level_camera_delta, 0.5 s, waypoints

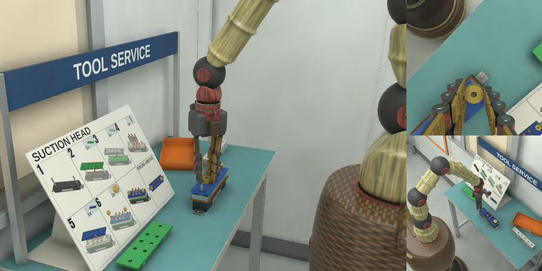R 19 488 1054, 0 100 0, -88 0 -47, 25. Base. Camera 605, 1 34 94, 100 -3 0

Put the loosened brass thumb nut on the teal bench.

R526552454500630499494 B501499500
